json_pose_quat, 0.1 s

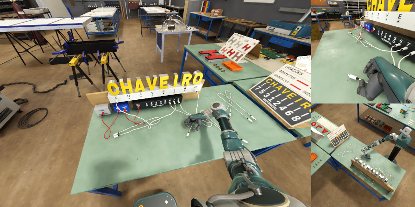R 451 -330 29, -44 38 -82, 65 76 0, 11, tips 17 29 106, 17 65 108, 6 44 74, -10 40 66, -21 39 60. Base. Head -11 46. Camera 133 -22 670, 68 -14 -72, -20 -98 0
{"arm": {"position": [0.451, -0.330, 0.029], "rotation": [0.284, -0.332, -0.893, -0.108], "gripper": 0.011, "thumb": [0.017, 0.029, 0.106], "index": [0.017, 0.065, 0.108], "middle": [0.006, 0.044, 0.074], "ring": [-0.010, 0.040, 0.066], "little": [-0.021, 0.039, 0.060]}, "base": [0.000, 0.000, 0.000], "head": [-0.200, 0.799]}

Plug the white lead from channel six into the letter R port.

{"arm": {"position": [0.438, -0.315, 0.025], "rotation": [0.284, -0.339, -0.890, -0.111], "index": [0.017, 0.065, 0.107]}, "head": [-0.199, 0.799]}
